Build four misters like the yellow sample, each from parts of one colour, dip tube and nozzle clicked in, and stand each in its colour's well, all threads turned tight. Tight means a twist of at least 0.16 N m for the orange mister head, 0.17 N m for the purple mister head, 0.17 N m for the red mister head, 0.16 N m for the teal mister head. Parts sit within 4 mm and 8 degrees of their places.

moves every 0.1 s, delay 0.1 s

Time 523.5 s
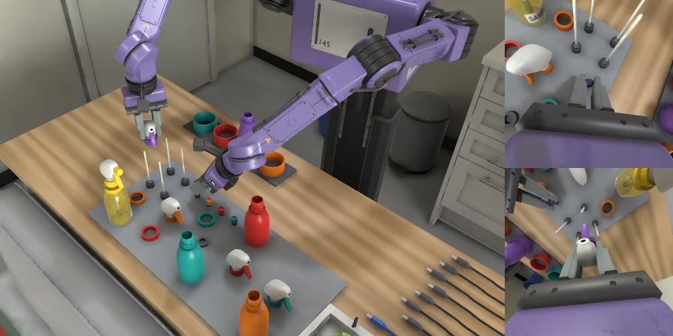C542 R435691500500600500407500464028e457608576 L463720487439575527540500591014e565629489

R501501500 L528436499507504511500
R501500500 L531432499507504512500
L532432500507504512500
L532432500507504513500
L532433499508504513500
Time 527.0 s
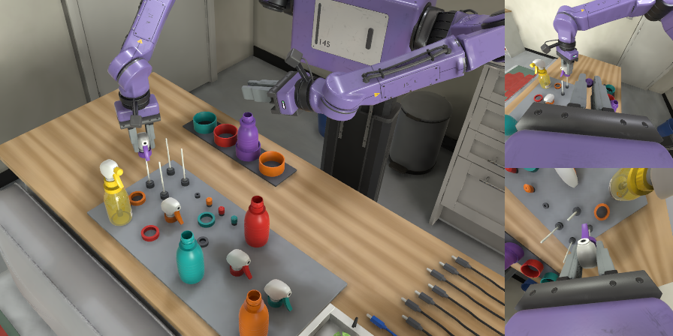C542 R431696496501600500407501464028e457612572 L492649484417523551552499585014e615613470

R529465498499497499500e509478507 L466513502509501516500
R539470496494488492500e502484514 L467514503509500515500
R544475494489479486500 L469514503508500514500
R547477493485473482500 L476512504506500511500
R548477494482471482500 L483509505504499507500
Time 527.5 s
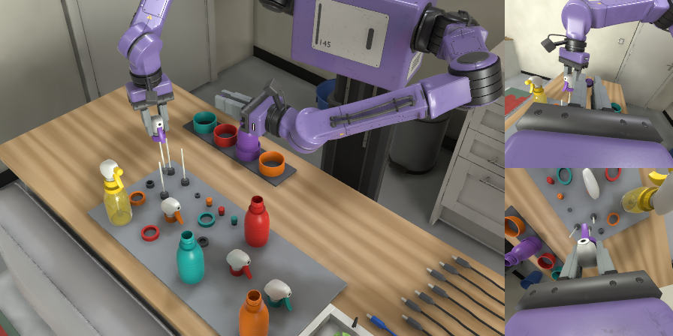C542 R446682494511599492415506448028e457607579 L477655486416497554554500584014e602634466

R546477494481473483500 L491504504503499504500
R542479495481476486500 L497502503502500502500
R533484495484481489500
R524489496488486492500 L500501500
R514493498493492495500
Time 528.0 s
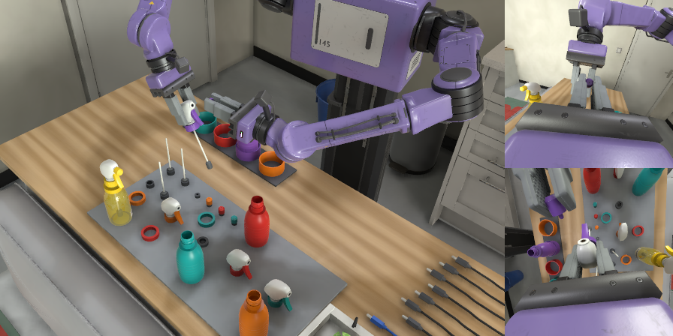C542 R464673492538589476441503419028e452611588 L474657487416491554554500584014e600638466

R507496499496496497500
R503498500498498499500
hold
R501500500
hold
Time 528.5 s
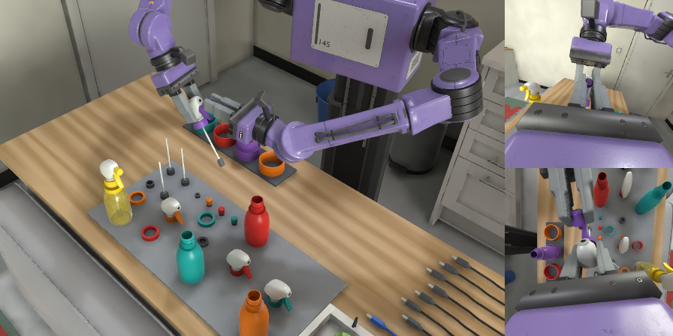C542 R467671492542587473446501416028e451612589 L474657487416491554554500584014e600638466

hold
L497497502499500501500
L494496503
L493496504499499501500
L493498503500499501500
L495500503
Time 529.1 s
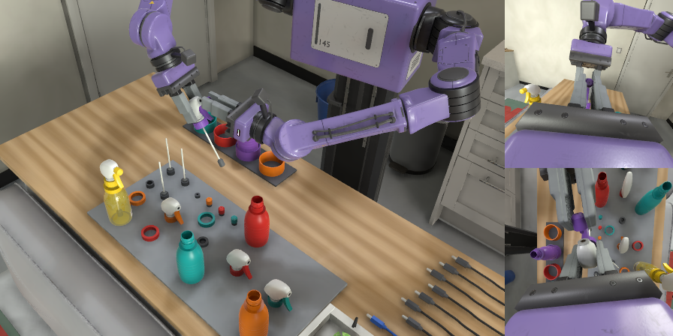C542 R467672492542587473446500416028e451612589 L472656488416490553554501584014e598638467

L497501502
L497502503
L495503504
R503498499 L493505504
R506496497 L492506505
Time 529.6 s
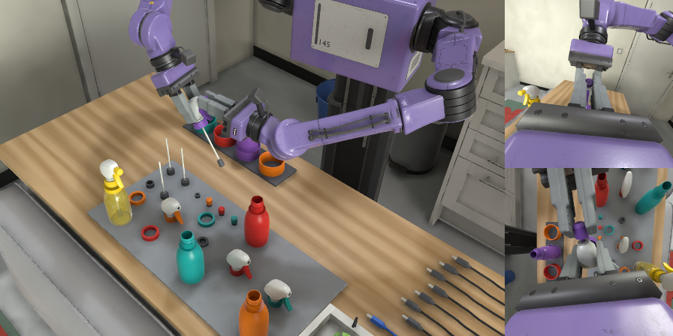C542 R466672492542587473446501416028e451612589 L470657489416490553554501584014e596640467

R509494495 L492507506
R511492495 L491507507
R511492495 L491507508
L492506507
R507495498 L495504506
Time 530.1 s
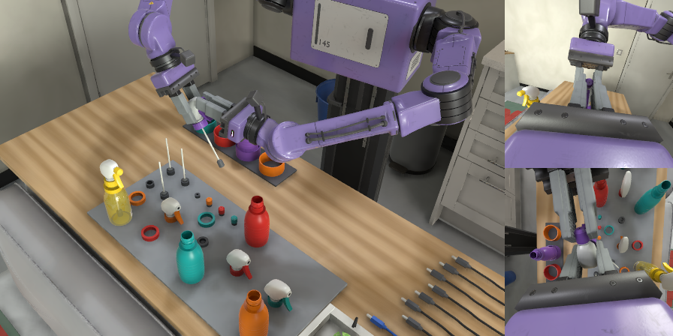C542 R466672491542587473445501416028e451612588 L469657489416488553554501584014e595641468

R505497500 L498502504
R503498501 L500500503
R501499502 L501498501
R500500501 L501498500
hold
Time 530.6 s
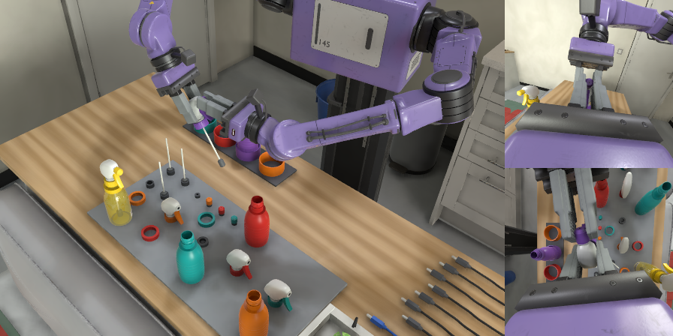C542 R467671491542587473446501416028e451612589 L470657489416490553554501584014e596639468

hold
L501499499500500500526
hold
hold
hold
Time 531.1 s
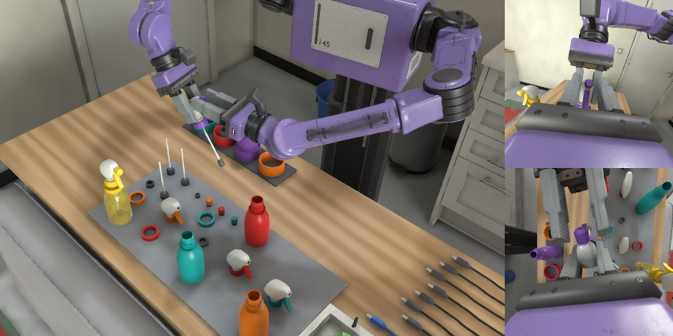C542 R467672491542587474446501416028e451612589 L470657489416490553553501585040e596639467

hold
hold
R503498505499495503500 L508497495
R508495511497488507500 L517494490
R514492518494479512500 L526495489499501500500
R519489524493471515500e504486516 L531500492498502498500
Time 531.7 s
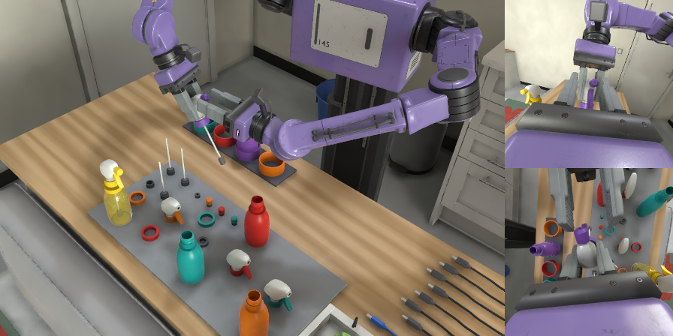C542 R469670495539589476458494410028e451611591 L474655486416490553554501584040e601638466

R522487529493464517500 L538513497496504496500
R523486532494460519500 L543524502495505495536
R524486533494458519500 L544538510494507493500
R525486533496457518500 L541546518493508492500
R525486533497457516500 L532552528492510491500
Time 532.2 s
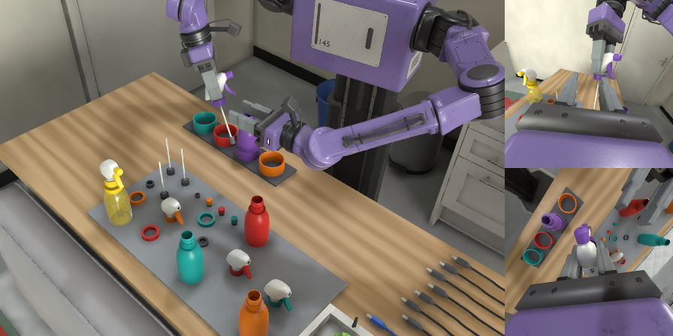C542 R480664509524596485521480404028e454604600 L493667488420502560560503580040e614635464

R524486534499456516500 L523555535491510490500
R524487534500456515500 L513555541491510490500
R523489534502456514500 L508555544491510490500
R524492533504457512500 L504555546491510490500
R522495530505460511500 L503555546492510490500
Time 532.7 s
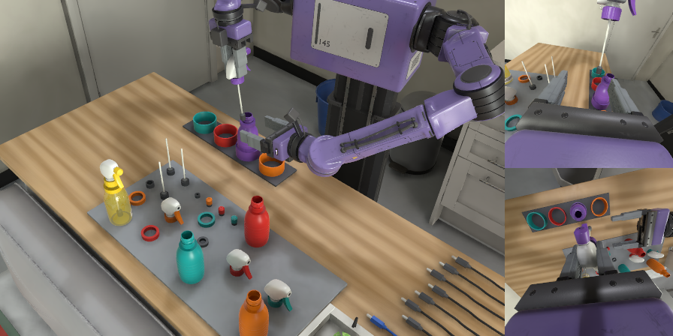C542 R489659522509599494576490436028e457600604 L499690504431520569571503570076e611635464

R516499522504470508500e504495501 L502551542492509491500
R510502513503481505500e499501499 L502545536493508492500
R504504506502491502500 L501536527494506494500
R501504503501495501500 L500526518496504495500
L500515509497502497500
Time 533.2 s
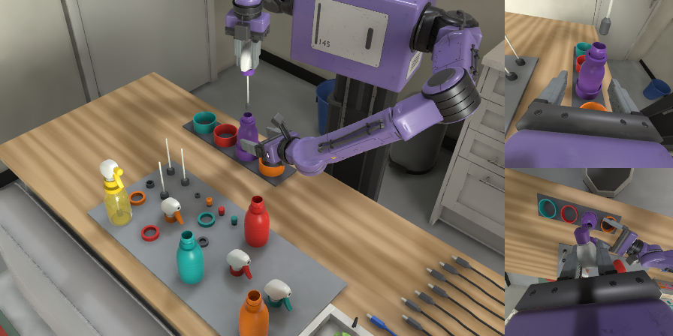C542 R495660530500600501595501468028e458598604 L500711522444536575580501560076e596640468

L500507505
hold
R501500500
hold
hold
R500504500 L494501509
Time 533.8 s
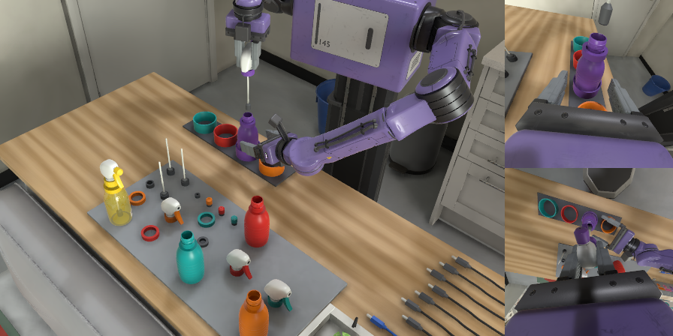C542 R495660530499600501595501469028e458598604 L500713523445538574580500559076e594640468

R501509500500499501500 L488503518
R500521500 L483504525
R500532501 L482505524
R499545500 L487503518
R500551500499500500500 L492502510500500500496
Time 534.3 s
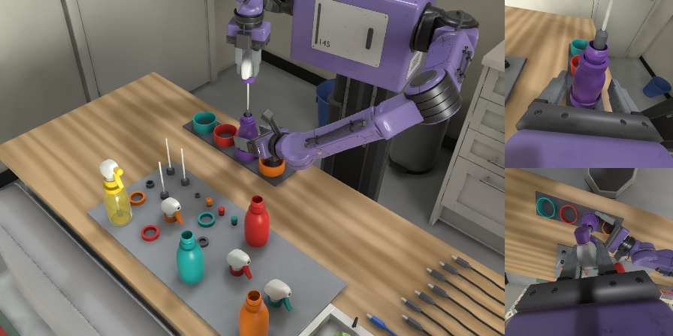C542 R495669530498600501595502470028e456601602 L494715531445538575581500559076e587643471

R500551500
R501545500 L500500501500500500496
R501533501
R501522501 L500500500500500500496
R500511500
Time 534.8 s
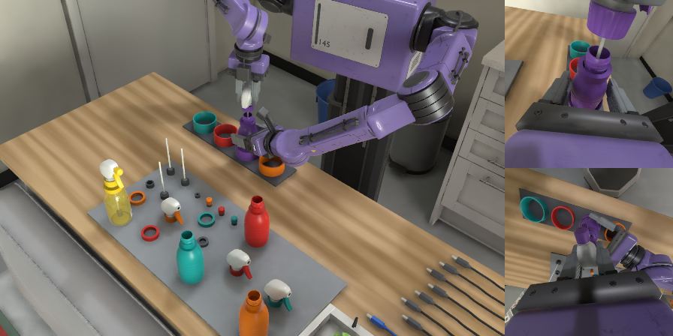C542 R495689530498600501595502470028e453606596 L493715533445538575581500559064e586643472

R500505500 L500500500500500500496
hold
L501500500500500500496
hold
R500500500 L500500500500500500496
